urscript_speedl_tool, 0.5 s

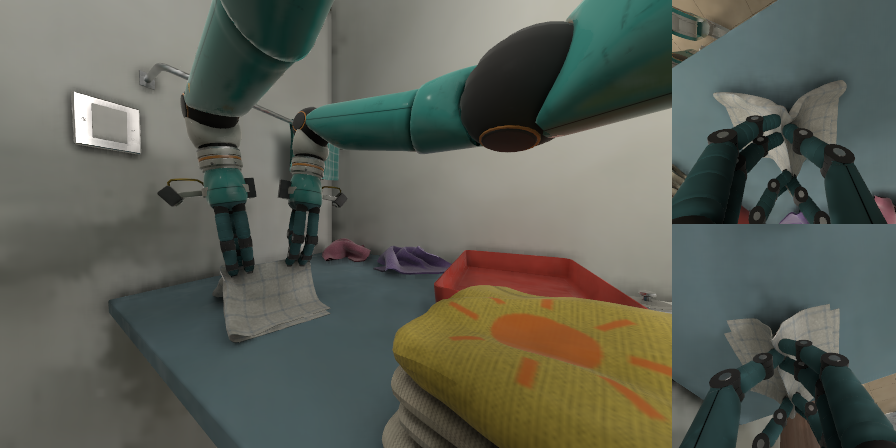R -72 80 402, -13 99 -5, 44 1 -90, 0, tips 0 -8 145, 12 2 146, -12 1 147. L -153 81 354, 13 99 7, -44 -1 90, 0, tips 0 7 146, 12 -11 146, -12 -7 147. Base. Head -3 3. Camera 156, 0 5 100, 100 0 0

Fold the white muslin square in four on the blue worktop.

speedl(in_tool([-0.013, -0.004, -0.104, 0.13, 0.01, 0.04]), a=5) # right
rq_move(255) # right
set_thumb([0.000, 0.000, 0.000]) # right
set_index([0.000, 0.000, 0.000]) # right
set_middle([0.000, 0.000, 0.000]) # right
speedl(in_tool([-0.018, 0.008, -0.104, -0.13, 0.00, 0.05]), a=5) # left
rq_move(255) # left
set_thumb([0.000, 0.000, 0.000]) # left
set_index([0.000, 0.000, 0.000]) # left
set_middle([0.000, 0.000, 0.000]) # left
set_base([0.000, 0.000, 0.000])
set_head([0.00, 0.00])
